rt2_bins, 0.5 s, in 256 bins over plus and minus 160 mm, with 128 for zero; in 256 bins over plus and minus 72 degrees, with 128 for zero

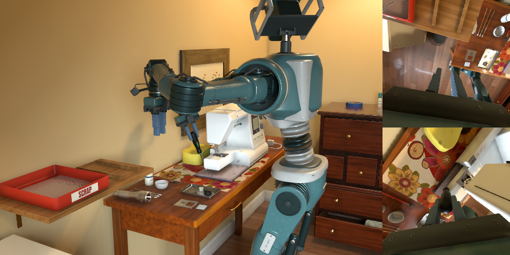R 514 -191 948, -27 -18 -95, -54 -79 30, 25. L 358 328 1095, 1 -1 -100, 1 -100 1, 24. Base. Camera -365 1397 1382, 48 -85 -21, -87 -49 -2

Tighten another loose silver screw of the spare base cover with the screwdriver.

0 126 127 128 112 100 30 254 128 128 128 128 128 128 198 128 128 128
